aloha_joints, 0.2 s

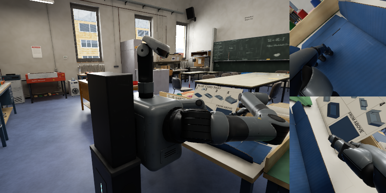R joints 70 44 -54 73 84 -59 -8, 730 -112 888, 1 3 -100, 70 71 3, 30, tips 75 93 76, 33 138 102, 6 140 114, -20 124 113. L joints 57 40 -52 91 90 -66 -37, 587 14 799, 1 -1 -100, -4 100 -1, 96, tips 17 37 106, 32 -130 106, 6 -131 107, -21 -131 104. Torso joints 530. Base. Camera -327 -502 1292, 58 79 -22, 80 -59 -2
[1.002, 0.705, -0.911, 1.581, 1.578, -1.146, -0.652, 1.00, 0.017, 0.037, 0.106, 0.032, -0.130, 0.106, 0.006, -0.131, 0.107, -0.021, -0.131, 0.104, 1.217, 0.773, -0.950, 1.269, 1.458, -1.031, -0.133, 0.31, 0.075, 0.093, 0.076, 0.033, 0.138, 0.102, 0.006, 0.140, 0.114, -0.020, 0.124, 0.113, 0.530, 0.000, 0.000, 0.000]

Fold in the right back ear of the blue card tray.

[1.001, 0.693, -0.928, 1.559, 1.569, -1.149, -0.651, 1.00, 0.019, 0.032, 0.110, 0.032, -0.130, 0.106, 0.006, -0.125, 0.111, -0.021, -0.131, 0.104, 1.221, 0.765, -0.951, 1.253, 1.462, -1.032, -0.142, 0.30, 0.063, 0.100, 0.075, 0.033, 0.139, 0.100, 0.006, 0.151, 0.104, -0.022, 0.143, 0.098, 0.529, 0.000, 0.000, 0.000]
